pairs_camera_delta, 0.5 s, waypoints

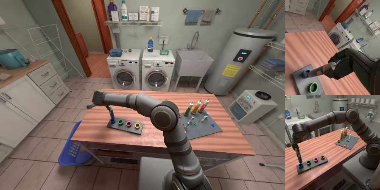R -228 83 660, 0 73 68, -13 -67 73, 21, tips 13 21 105, 20 54 106, 6 55 106. Base. Camera 724, 0 -73 -68

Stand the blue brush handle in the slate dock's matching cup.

position x=-13 y=+8 z=+7 rotation rx=+0.6 ry=-0.2 rz=+0.5 grip=-15 thumb thumb_x=+0 thumb_y=+7 thumb_z=-1 index index_x=-1 index_y=-4 index_z=-1 middle middle_x=+0 middle_y=-4 middle_z=-1 | base forward=+0 left=+0 turn_left=+0.0
